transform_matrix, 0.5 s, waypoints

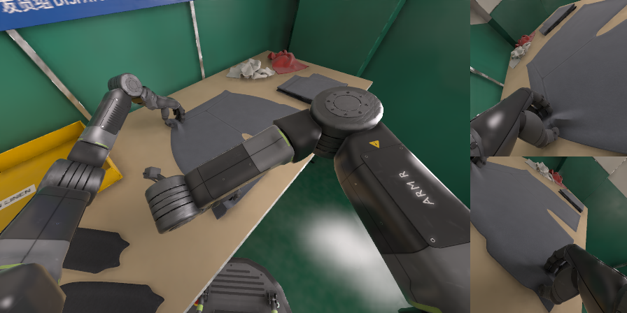R 348 67 16, 0 0 -100, 85 -53 0, 30, tips 15 23 125, 21 69 126, 4 69 125, -12 65 122, -28 68 109. L 680 290 16, 1 0 -100, -77 64 -1, 30, tips 15 -23 125, 21 -69 126, 4 -68 125, -12 -65 122, -28 -70 110. Base. Head 3 42. Camera 159 6 453, 62 4 -78, 5 -100 -1
right matrix: 0.532 0.847 0.003 0.348 0.847 -0.532 -0.001 0.067 0.001 0.003 -1.000 0.016; gripper: 0.030; thumb: 0.015 0.023 0.125; index: 0.021 0.069 0.126; middle: 0.004 0.069 0.125; ring: -0.012 0.065 0.122; little: -0.028 0.068 0.109
left matrix: -0.644 -0.765 0.006 0.680 -0.765 0.644 -0.004 0.290 -0.001 -0.007 -1.000 0.016; gripper: 0.030; thumb: 0.015 -0.023 0.125; index: 0.021 -0.069 0.126; middle: 0.004 -0.068 0.125; ring: -0.012 -0.065 0.122; little: -0.028 -0.070 0.110
base: 0.000 0.000 0.000
head: 0.054 0.732

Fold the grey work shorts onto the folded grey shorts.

right matrix: 0.533 0.846 -0.001 0.351 0.846 -0.533 -0.001 0.065 -0.002 0.000 -1.000 0.013; gripper: 0.011; thumb: 0.015 0.034 0.125; index: 0.021 0.058 0.126; middle: 0.004 0.060 0.125; ring: -0.012 0.055 0.122; little: -0.027 0.057 0.109
left matrix: -0.643 -0.766 0.001 0.683 -0.766 0.643 0.002 0.288 -0.002 0.000 -1.000 0.012; gripper: 0.012; thumb: 0.015 -0.033 0.124; index: 0.021 -0.057 0.125; middle: 0.004 -0.060 0.125; ring: -0.012 -0.056 0.122; little: -0.028 -0.059 0.110
